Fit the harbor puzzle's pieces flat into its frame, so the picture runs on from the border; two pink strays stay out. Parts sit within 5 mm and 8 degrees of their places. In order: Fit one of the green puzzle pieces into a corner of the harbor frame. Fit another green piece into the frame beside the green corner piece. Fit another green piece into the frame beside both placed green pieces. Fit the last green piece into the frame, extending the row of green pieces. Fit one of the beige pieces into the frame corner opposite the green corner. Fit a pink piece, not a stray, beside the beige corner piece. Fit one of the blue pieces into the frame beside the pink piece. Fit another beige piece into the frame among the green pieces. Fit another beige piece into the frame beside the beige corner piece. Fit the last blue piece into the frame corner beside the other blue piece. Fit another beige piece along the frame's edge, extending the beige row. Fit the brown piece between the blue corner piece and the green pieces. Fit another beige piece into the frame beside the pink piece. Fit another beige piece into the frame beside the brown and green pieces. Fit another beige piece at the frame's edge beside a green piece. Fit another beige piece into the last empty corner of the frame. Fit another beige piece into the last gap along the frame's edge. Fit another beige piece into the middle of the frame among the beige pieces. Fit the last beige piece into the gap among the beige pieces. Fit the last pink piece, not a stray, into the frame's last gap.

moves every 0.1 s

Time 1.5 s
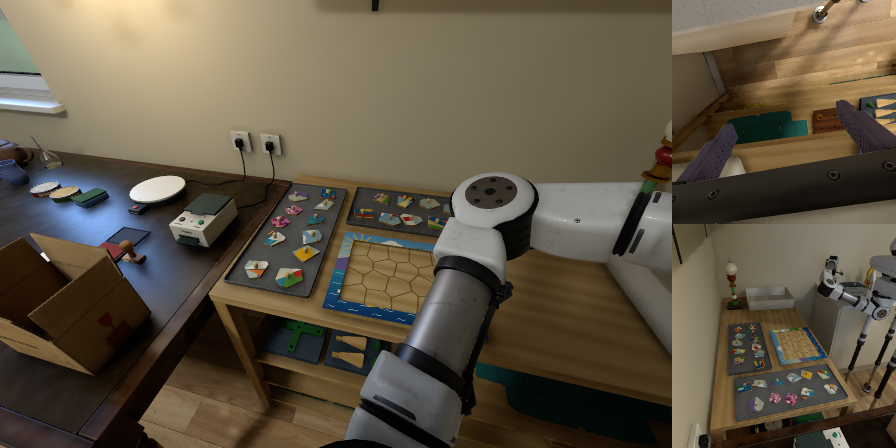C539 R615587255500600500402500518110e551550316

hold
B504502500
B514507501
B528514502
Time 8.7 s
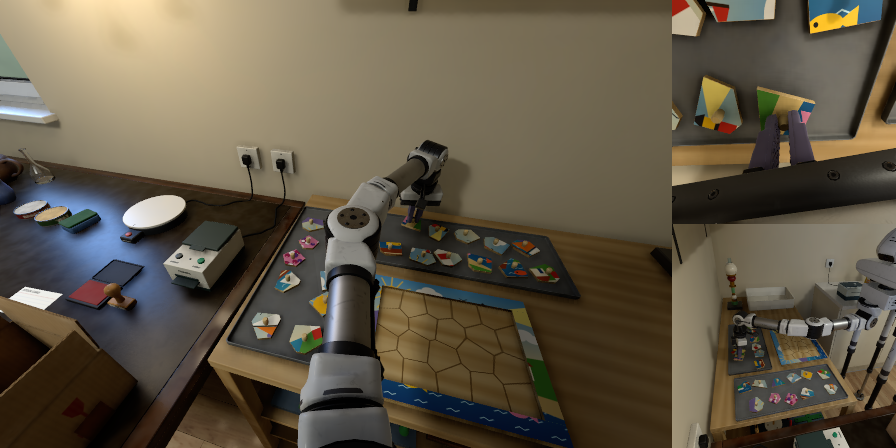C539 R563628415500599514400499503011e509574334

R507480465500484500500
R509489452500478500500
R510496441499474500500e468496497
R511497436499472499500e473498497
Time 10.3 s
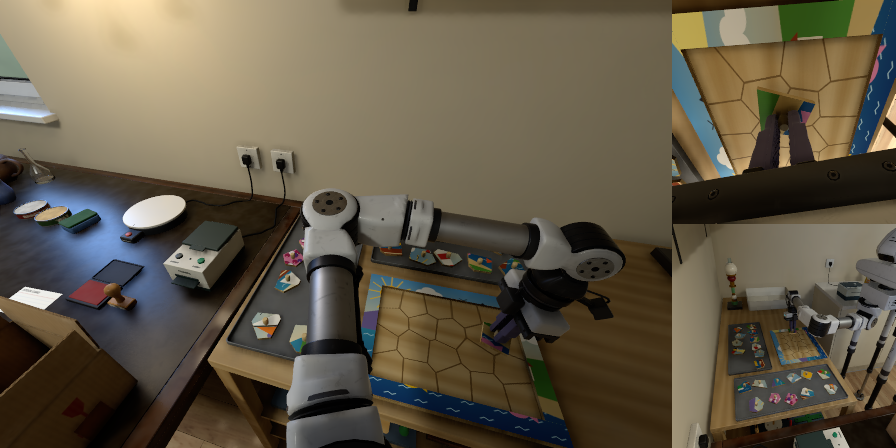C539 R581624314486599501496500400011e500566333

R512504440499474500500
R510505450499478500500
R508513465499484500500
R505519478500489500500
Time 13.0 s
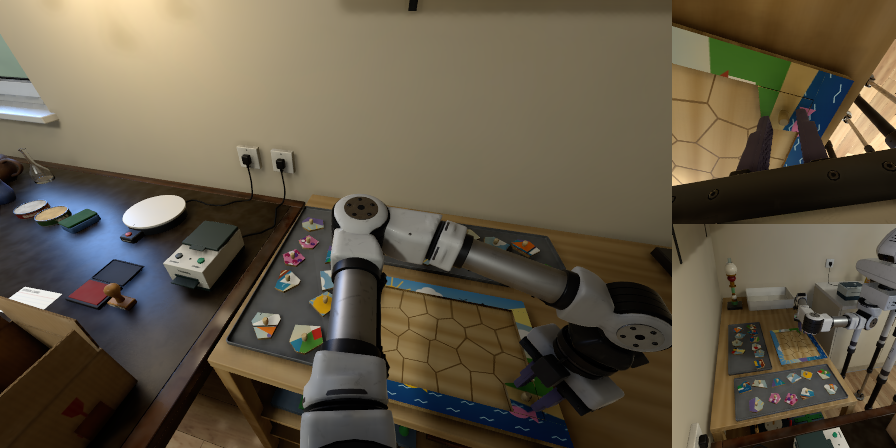C539 R586630294487599496526499404027e511568334

R512481515501496498500
R522487526501493497500
R529492536502490495500
R535495544502487494500
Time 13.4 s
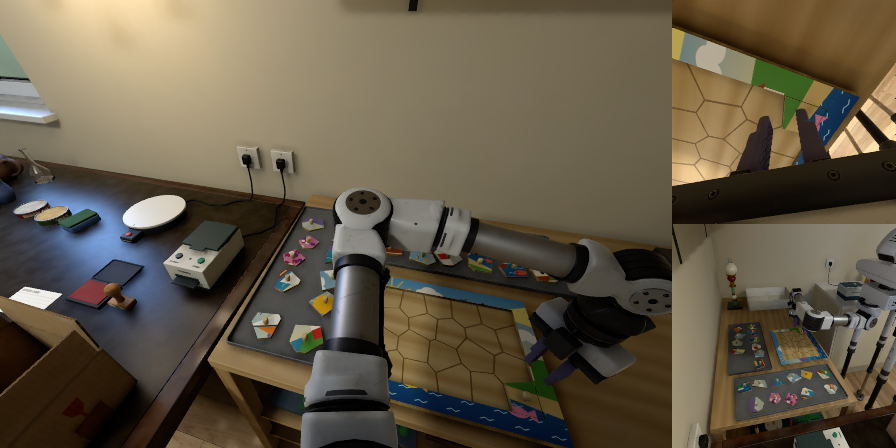C539 R594624303491600496535499406027e513565333

R538496549503486494500
R540496551504486494500
R541497551504486494500
R541498552504486493500
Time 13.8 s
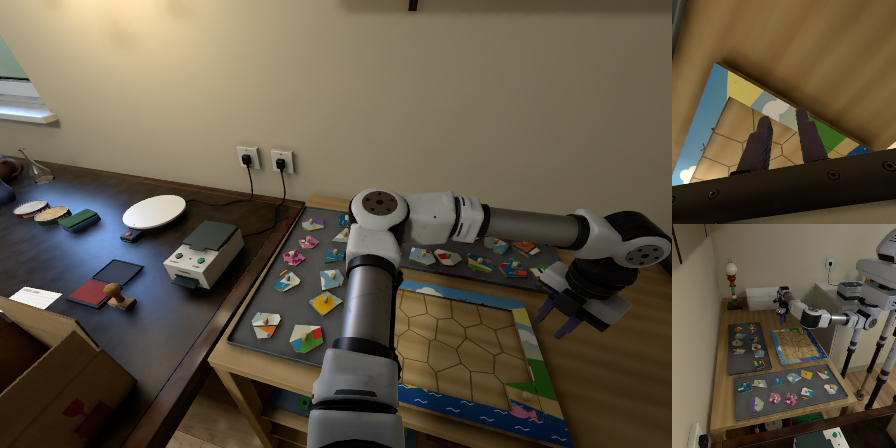C539 R610623323500600499552500415027e520565332

R540500552505485493500
R539502552506485494500
R540503552506485494500
R540504552505486495500
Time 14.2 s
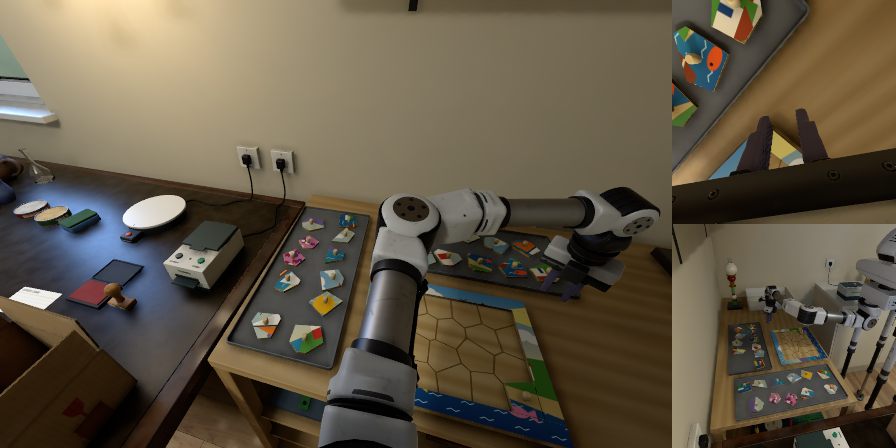C539 R625623344507600507569500427027e531567330

R539504551506486495500
R535504545506487496500
R530504538505489496500
R521505527504493497500
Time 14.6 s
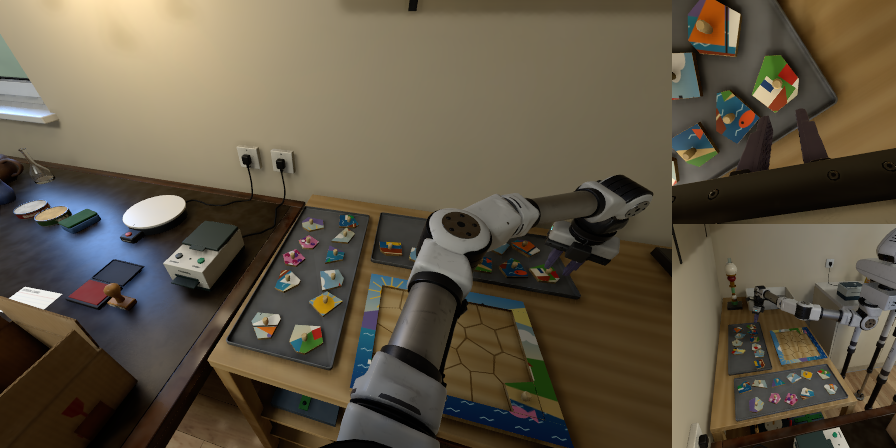C539 R639625362510598514581500441027e548569323

R513505518503496498500
R506503509502498499500
R503501503
hold
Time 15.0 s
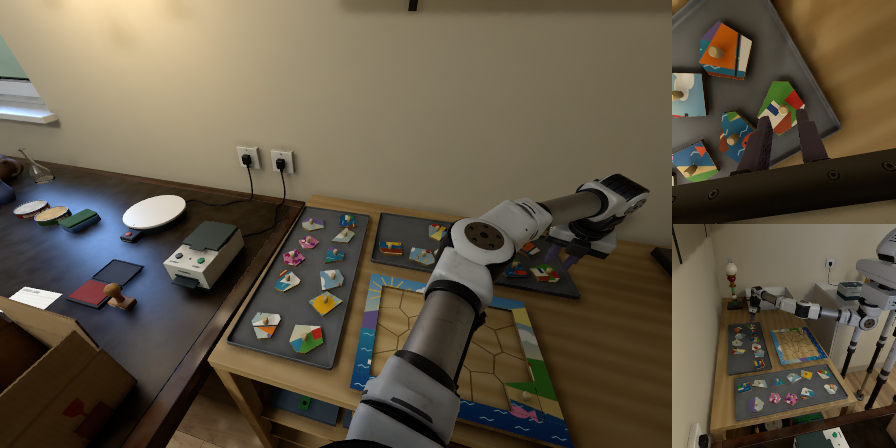C539 R643626367511598517583500444027e553571320

hold
hold
R501511502
R502522504
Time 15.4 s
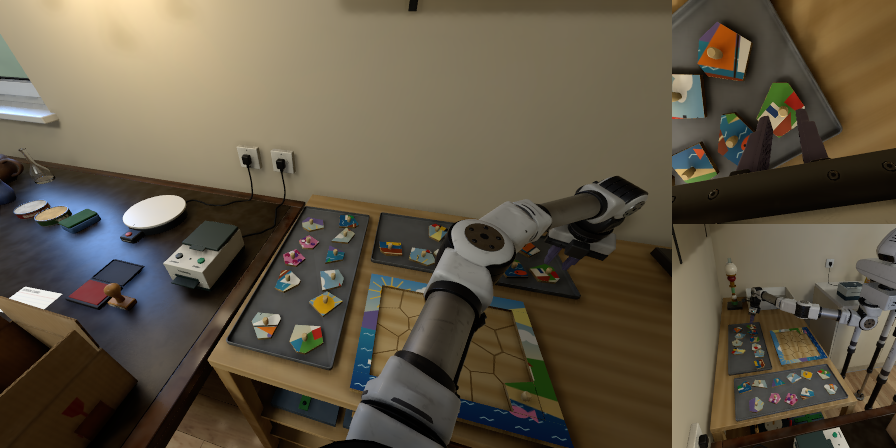C539 R643628368511598518583500444027e554571320

R502527504
R502521503500500500473
R501511501
hold
